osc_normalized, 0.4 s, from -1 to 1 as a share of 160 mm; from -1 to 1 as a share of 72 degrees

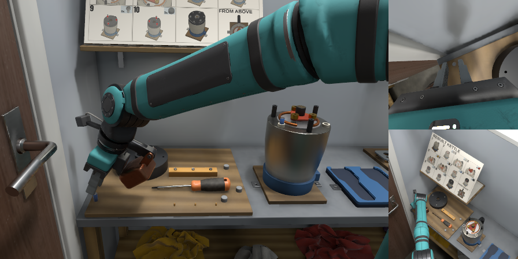R 250 537 59, -4 42 -91, 99 11 0, 24. Base. Camera -226 185 451, 89 22 -41, 25 -97 3

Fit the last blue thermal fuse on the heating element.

[0.005, 0.005, -0.045, 0.000, 0.000, 0.000, 0.56, 0.000, 0.000, 0.000]
